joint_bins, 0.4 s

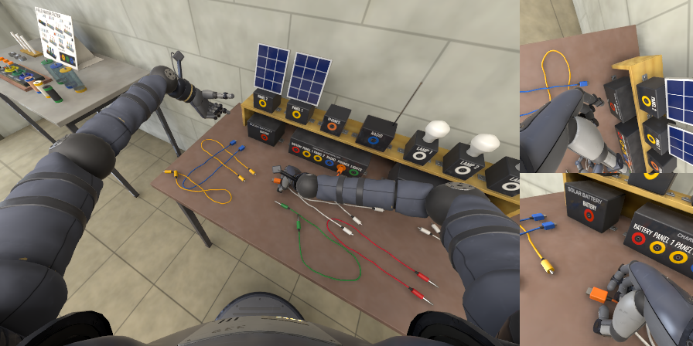R joints 58 33 -97 90 14 -47 117, 576 -80 -4, 12 41 -91, 96 -28 0, 15, tips 17 25 106, 17 69 107, 6 43 74, -10 40 66, -21 39 59. L joints 74 22 -65 39 101 -62 84, 755 112 231, 9 -96 -25, -43 -26 87, 71, tips 15 12 123, 15 -104 124, 6 -44 74, -10 -40 66, -21 -39 60. Torso joints 771. Base. Head 0 53. Camera 124 0 655, 61 0 -80, 0 -100 0

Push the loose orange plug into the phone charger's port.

128 128 128 128 128 128 128 18 128 130 128 129 123 128 128 128 128 128 128 128 128 128 128 128 128 128 128 128 128 128 189 128 128 128 128 128 128 128 128 128 128 128 128 128 128 128 128 128 128 128 128 128
